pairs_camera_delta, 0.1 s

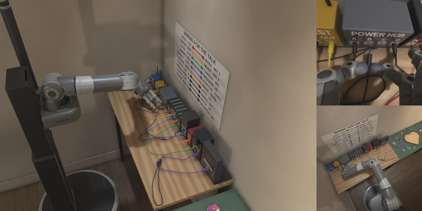R -33 -57 2142, 63 53 57, 28 53 -80, 4, tips 0 -15 159, 30 94 176, 0 12 161, -30 108 171. Base. Camera 1382, -1 -77 -64

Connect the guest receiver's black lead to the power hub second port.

position x=+10 y=+6 z=+10 rotation rx=+0.3 ry=-0.3 rz=-0.3 grip=-4 thumb thumb_x=+0 thumb_y=+18 thumb_z=-13 middle middle_x=+0 middle_y=-26 middle_z=-19 ring ring_x=+0 ring_y=+0 ring_z=+0 | base forward=+0 left=+0 turn_left=+0.0
